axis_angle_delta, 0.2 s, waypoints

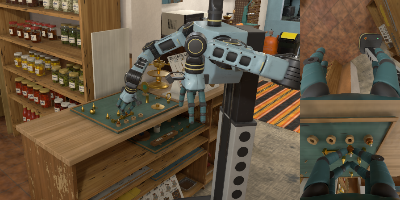R 440 -189 75, 22 -28 -93, 79 62 0, 11, tips 19 -12 129, 19 14 131, -19 5 128, -19 -5 127. L 263 430 335, 0 0 -100, 0 -100 0, 112, tips 19 66 131, 19 -66 131, -19 -66 131, -19 66 131. Base. Camera 552 1350 751, -15 -92 -37, -99 16 1

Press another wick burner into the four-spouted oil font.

right position: 0.0 0.0 1.3; rotation: -0.67 0.64 -0.38 0.2; gripper: 0.0; thumb: 0.0 2.5 -1.4; index: 0.0 -4.2 -3.1; middle: 0.0 -3.1 -2.4; ring: 0.0 3.1 -2.4
left position: 0.0 0.0 0.0; rotation: 0.62 -0.79 -0.04 0.1
base: 0.0 0.0 0.0
